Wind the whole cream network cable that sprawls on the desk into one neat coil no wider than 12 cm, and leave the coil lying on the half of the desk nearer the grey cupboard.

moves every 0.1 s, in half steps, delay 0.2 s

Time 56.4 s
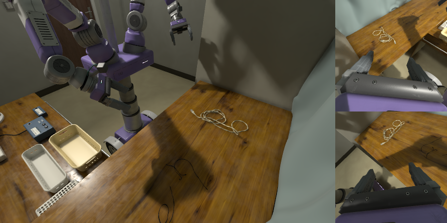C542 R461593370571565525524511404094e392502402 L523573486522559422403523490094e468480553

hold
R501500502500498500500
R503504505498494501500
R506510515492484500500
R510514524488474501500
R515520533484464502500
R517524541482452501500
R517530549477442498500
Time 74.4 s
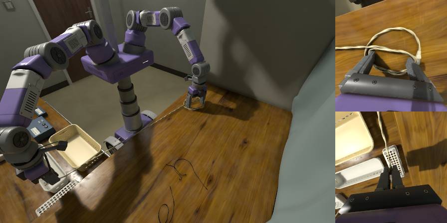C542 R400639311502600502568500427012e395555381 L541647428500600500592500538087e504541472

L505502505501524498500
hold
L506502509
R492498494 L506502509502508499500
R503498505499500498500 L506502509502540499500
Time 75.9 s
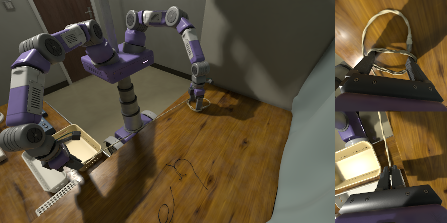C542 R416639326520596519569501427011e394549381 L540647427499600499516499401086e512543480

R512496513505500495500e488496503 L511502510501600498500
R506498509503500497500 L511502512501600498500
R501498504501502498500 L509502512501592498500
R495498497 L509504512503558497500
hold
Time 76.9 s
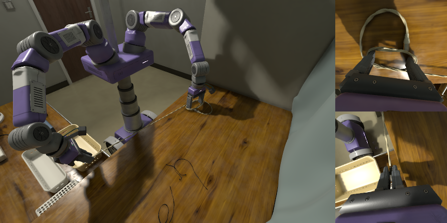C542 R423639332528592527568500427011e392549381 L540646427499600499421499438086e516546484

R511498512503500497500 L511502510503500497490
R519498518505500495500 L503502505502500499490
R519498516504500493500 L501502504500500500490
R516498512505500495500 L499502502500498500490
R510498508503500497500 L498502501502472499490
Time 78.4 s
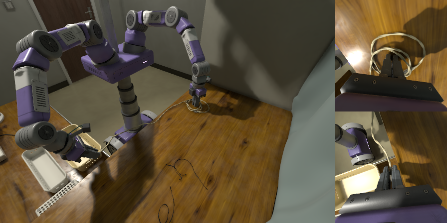C542 R428638337533589531568500427011e392548381 L542647428500600500546500411007e511543479

L500500500500398500500
L500500500500398500500
L500500500500398500500
L500500500500396500500
L498500499500396500500
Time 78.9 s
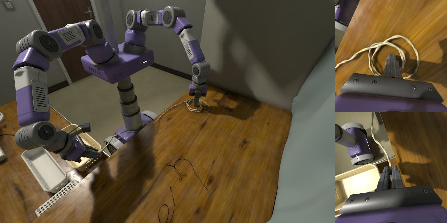C542 R428638337533589531568500427011e392548381 L542647428500600500600500498000e507541475

L500500500500398500500e476500477
L500500500500398500500
L500500500500398500500
L500502500500398500500
L500502500500398500500
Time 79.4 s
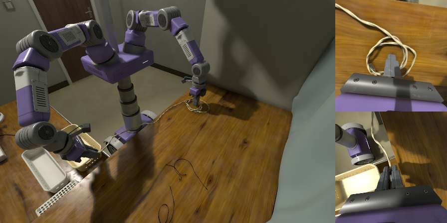C542 R428638337533589531568500427011e392548381 L542647428500600500559500581000e501541470

L500500500500398500500
L500500500500396500500
L500500500500396500500
L500500500500398500500
L500500500500398500500
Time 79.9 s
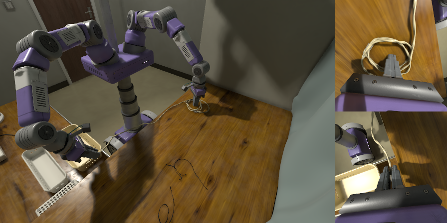C542 R428638337533589531568500427011e392548381 L542647428500600500467500594000e497542466

L498500501500398500500
L500500500500398500500
L500500500500396500500
L500502500500396500540
L501500502500398500540
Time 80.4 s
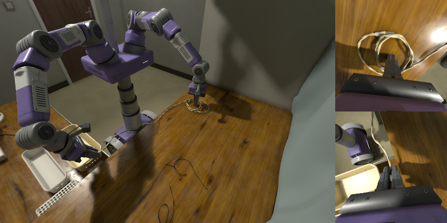C542 R428638337533589531568500427011e392548381 L542647428500600500404500527000e492544463

L500500500500398500540
L500500500502424499540
L500500500500466500540
R495500497 L500502500500492500540
R487500491497500503500 L500500500500500500540
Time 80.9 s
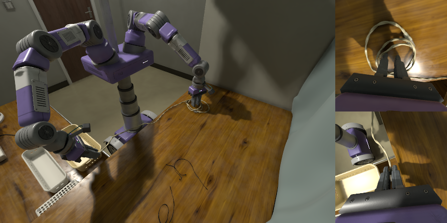C542 R428638337533589531568500427011e392548381 L542647428500600500415500448027e488546460

R484502486495500505500 L500500500500500500537
R483500484495500505500 L500500500500500500500
R489500488495500505500
hold
R498500499
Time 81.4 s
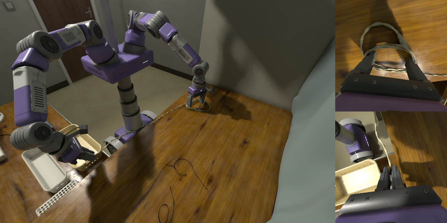C542 R424638334530591529568500427011e392548381 L541647428500600500415500447084e488546460

hold
hold
hold
R503500503501500498500 L502500501500546500500
R508500506 L502500501500592500500
R511500510503500497500 L500500500500608500500e512492507
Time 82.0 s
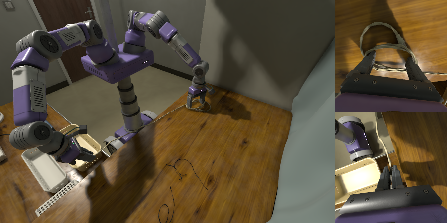C542 R424638334529591528568500427011e392548381 L541647428500600500413500450084e488546460

R510498508503500497500 L500500500500602500500
R503500505 L500500500500564500500
L502500501500524500500
hold
R497498495
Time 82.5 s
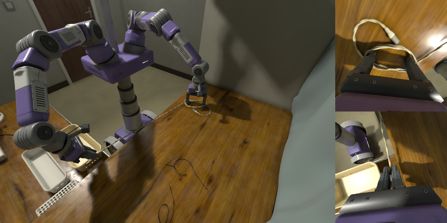C542 R426638336532590530568500427011e392548381 L541647427500600500403500525084e491544462

R497498497500500500500 L503500503502506499500
R508498508503500497500 L503500505502540499500
R522498521506500492500 L505500505500578500500
R528498528510500489500 L505500505500598500500
R528498530510500489500 L505502505501604498500
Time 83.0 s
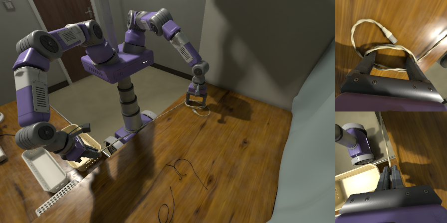C542 R428638337533589532568501427011e392548381 L541647428500600500407500537084e492544462

R528498530508500492500 L505502505501604498500
R530496527505502495500 L503500505502604499500
R527498526503502497500 L505500505500606500500
R525498525503500497500 L505500505500606500500
R522498521501500498500 L506500507501604498500
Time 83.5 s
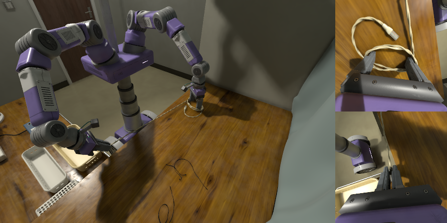C542 R438638347541582539568501427011e392547381 L541647427499600500483500598084e497542466

R519498516501500498500 L508502506501604498500
R513498509 L508502506501606498500
R508500506500500500500 L508500506499606498500
R508500506499502498500 L508500508502604499500
R509500510 L508502508501600498500
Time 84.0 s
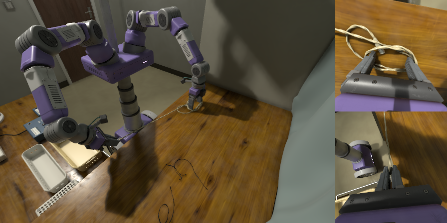C542 R444638353543580542569501427011e393545381 L541647427499600499571501571083e502541470

R503498503500500500500 L508502508501566498500
R498498499 L507504511501526498500
R494500493
hold
R492500494 L508502508503506497500
